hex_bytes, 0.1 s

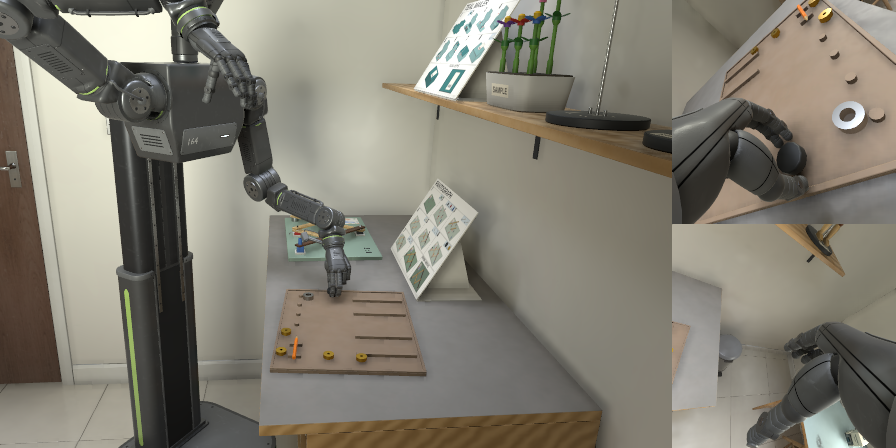R -180 75 923, 0 100 0, 87 0 -50, 81, tips 13 -10 103, 18 89 104, 3 90 105, -11 90 102, -24 88 86. L 9 627 1372, 0 100 0, -26 0 96, 41, tips 12 -13 104, 20 -66 106, 6 -66 105, -9 -34 56, -18 -33 50. Base. Camera 657, 1 30 95, 100 -3 0

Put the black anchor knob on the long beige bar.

8008008008008008000008008008008008008008008008008008008008008008008008008008008008008AC7FE7D6800800828800801827801800800800800800800800800800
